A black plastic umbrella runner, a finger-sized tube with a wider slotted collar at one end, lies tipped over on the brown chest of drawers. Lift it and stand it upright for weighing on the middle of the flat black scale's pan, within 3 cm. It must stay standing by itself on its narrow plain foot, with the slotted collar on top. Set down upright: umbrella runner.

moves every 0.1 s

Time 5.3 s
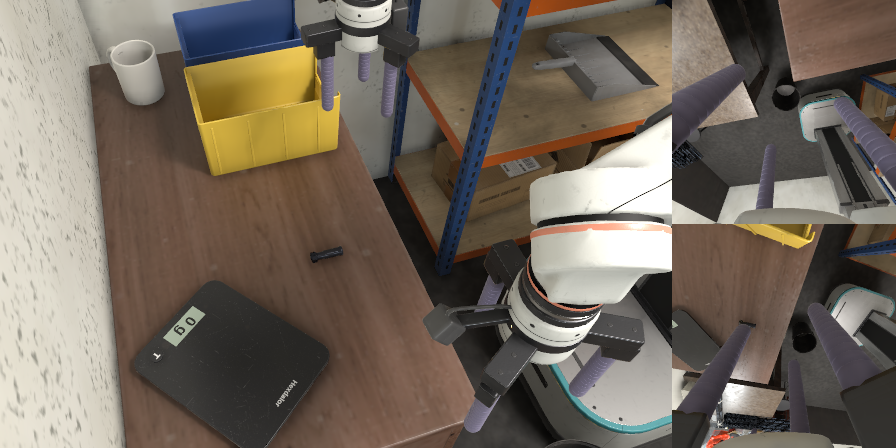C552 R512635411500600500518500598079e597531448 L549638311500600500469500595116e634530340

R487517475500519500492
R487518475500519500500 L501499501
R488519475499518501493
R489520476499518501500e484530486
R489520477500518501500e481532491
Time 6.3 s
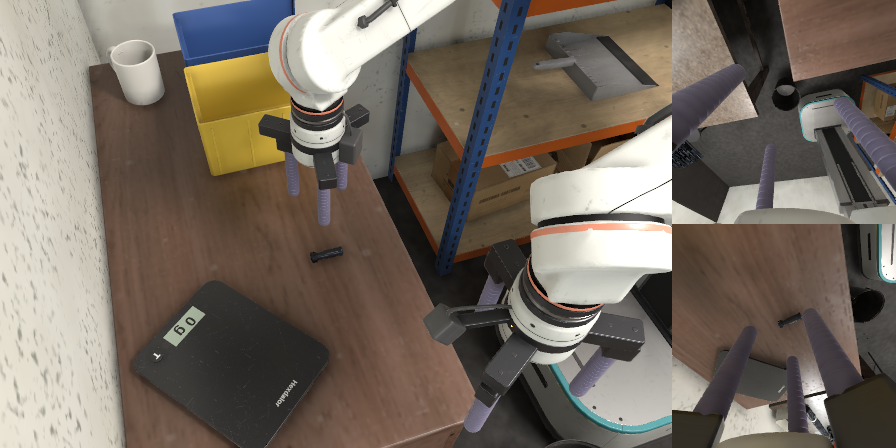C552 R499660385500600501578499562063e583564431 L550638311500600500469500595116e634530340

R492527484499519501500
R493527486499518501500
R495526488500516501500
R497523492500514501500
R498517496499511501500
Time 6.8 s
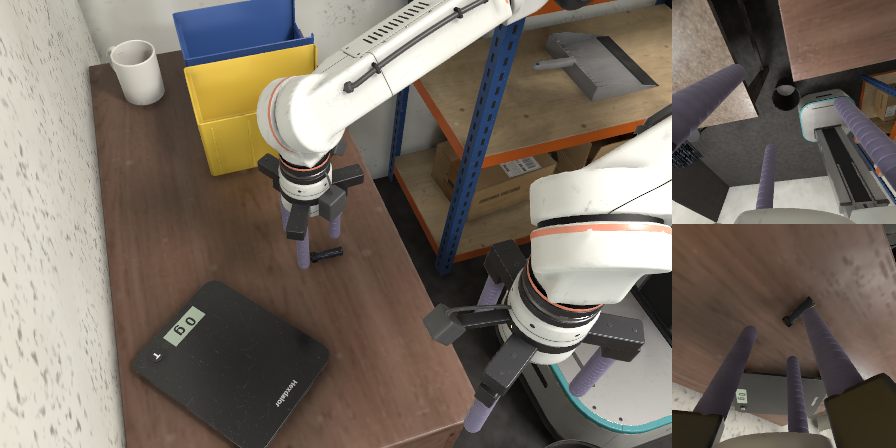C552 R495674378500600500594500535063e578586427 L549638311500600500469500595116e634530340

R499510499499506500500
R501503501500502500500
hold
hold
hold
hold
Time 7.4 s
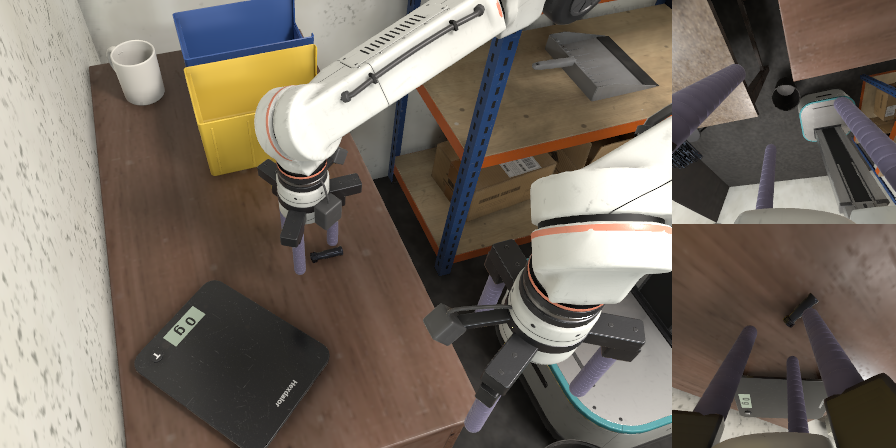C552 R495676377500600500595500532063e577591428 L550638311500600500469500595116e634530340

R504506502499500500494
R505512502499501500481
R504513502
R502511502500500501476
R502508502
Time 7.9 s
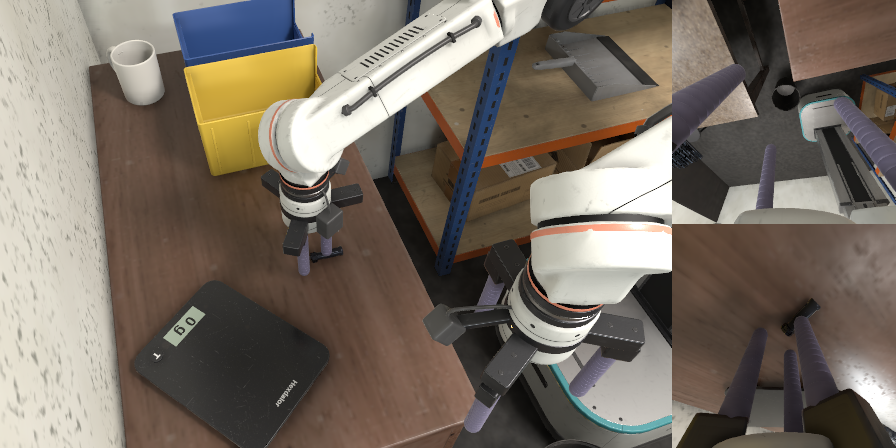C552 R495682377500600500595500531036e577593428 L550638311500600500469500595116e634530340

R502504502
hold
R503500503500500500479
hold
hold
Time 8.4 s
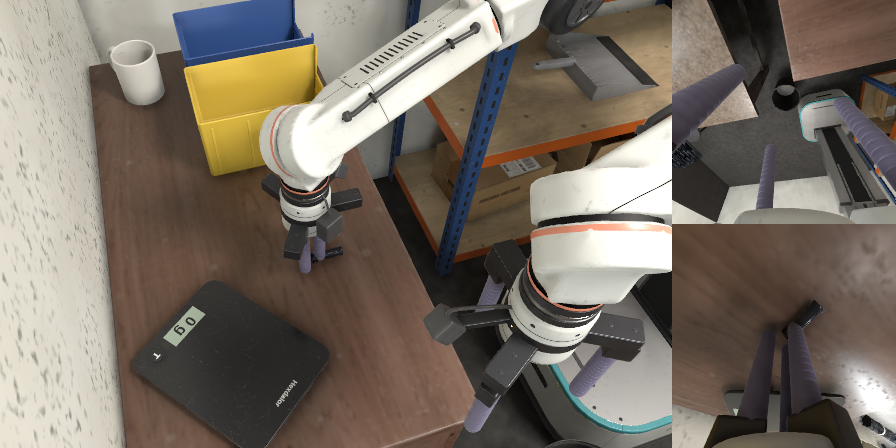C552 R495683377500600500595500531019e577595428 L550638311500600500469500595116e634530340

hold
hold
R504495502499500500506
R503490502
R502487501498498503500
R502488500497497506500
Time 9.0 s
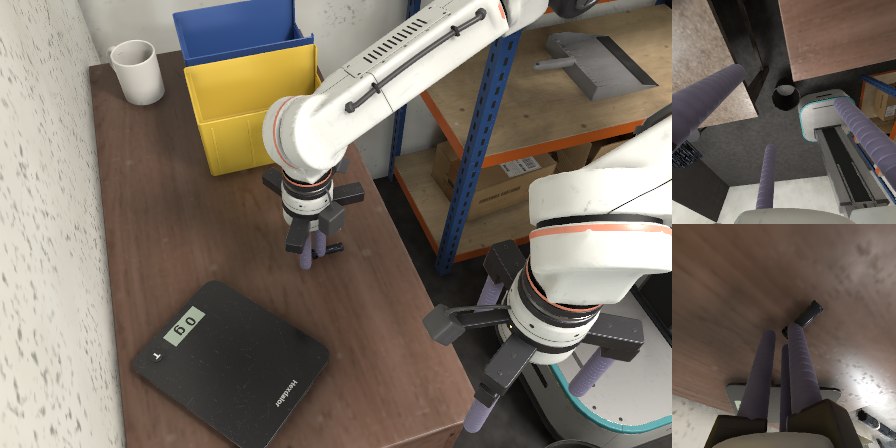C552 R495680377497600498594504533019e578588427 L549638311500600500469500595116e634530340

R501485498496496508500
R499482495494495510500
R497480493493494512500
R496480491492493513500
R495481488491493514500
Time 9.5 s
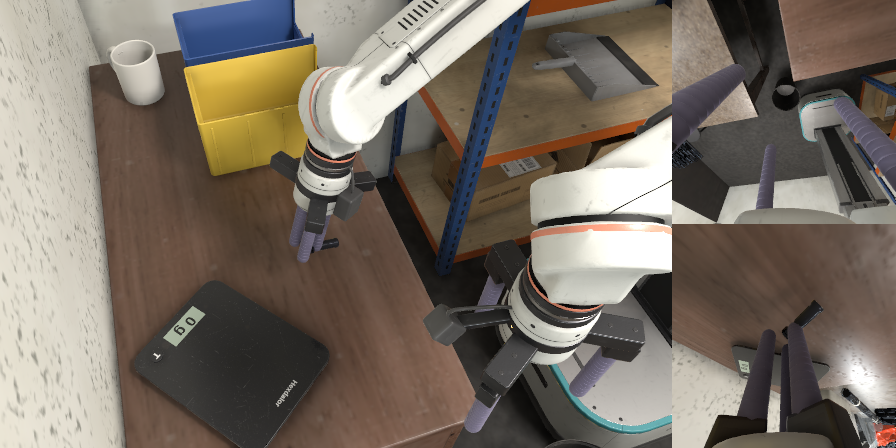C552 R493671373477596484587528541019e586567425 L550638311500600500469500595116e634530340

R493482486491494514500
R492484486491494514500
R492486485490494514500
R492487483490495514500
R491488483490496513500
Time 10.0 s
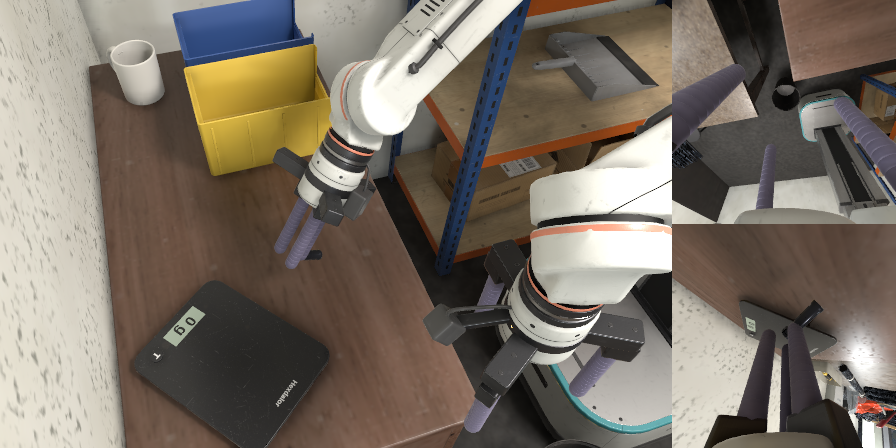C552 R489663363456582464571556542019e589557428 L550638311500600500469500595116e634530340

R492490483490496513500
R491491482490496514500
R491492482490497514500
R491494482490498513500
R491494482490498513500
